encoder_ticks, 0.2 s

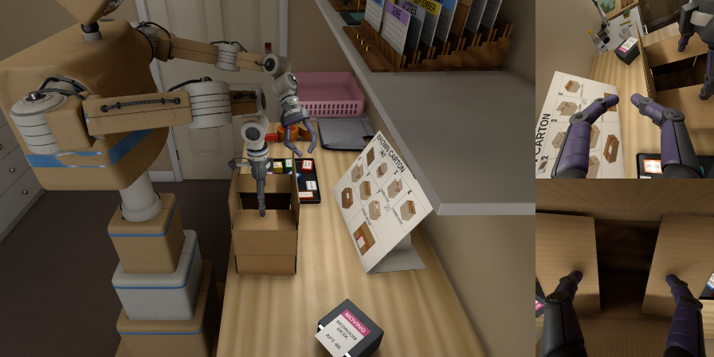R joints 93 -9 -115 71 -66 7 81, 405 -37 209, 6 0 -100, -1 100 0, 125, tips 0 -71 146, 0 70 147. L joints 69 27 -69 70 -50 10 115, 535 58 313, 24 -77 -60, -93 0 -38, 16, tips 0 17 146, 0 -16 147. Torso joints 674. Base. Camera 441 -839 872, -2 80 -60, 100 1 -2
3102,1946,736,2853,1300,2129,2971,125,0,-71,146,0,70,147,2835,2354,1262,2848,1479,2164,3361,16,0,17,146,0,-16,147,674,0,0,2048

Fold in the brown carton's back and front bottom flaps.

3100,1947,735,2852,1302,2129,2970,125,0,-71,147,0,71,147,2835,2353,1263,2848,1479,2164,3362,17,0,17,146,0,-16,147,674,0,0,2048
